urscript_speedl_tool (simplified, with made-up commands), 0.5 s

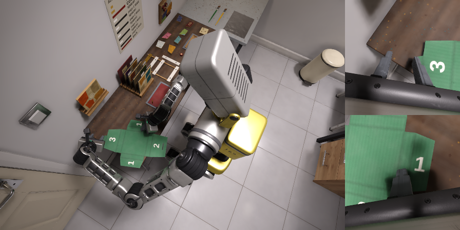R -106 964 294, -48 87 -13, -25 0 97, 0. L -349 950 240, -7 80 60, 97 18 -13, 43. Base. Camera 981, 6 93 37, 100 -7 0

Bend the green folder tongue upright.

right: speedl(in_tool([0.001, 0.001, 0.000, 0.00, 0.00, 0.00]), a=5)
right: rq_move(255)
left: speedl(in_tool([-0.005, 0.025, 0.007, 0.00, 0.00, 0.00]), a=5)
left: rq_move(153)
set_base([0.000, 0.000, 0.000])
